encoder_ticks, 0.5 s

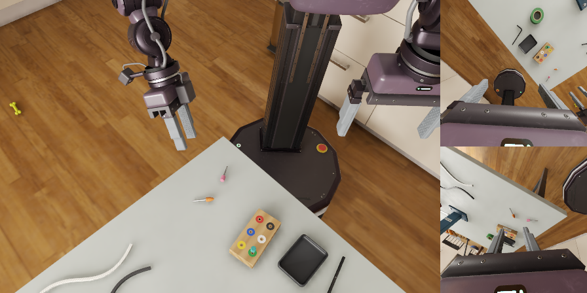R joints 21 111 -44 130 -29 4 44, 416 -335 134, 46 30 -84, -88 30 -37, 39. L joints 147 -8 -141 83 -32 61 -171, 512 -24 308, 0 0 -100, 0 -100 0, 110. Torso joints 763. Camera 840 -260 717, -57 -1 -82, -3 100 1
2290,3315,1552,3527,1723,2096,2554,39,3718,1954,441,2998,1688,2748,98,110,763

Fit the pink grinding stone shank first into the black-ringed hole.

2199,3104,1746,3481,1471,2013,2185,24,3718,1954,441,2998,1687,2748,98,110,763
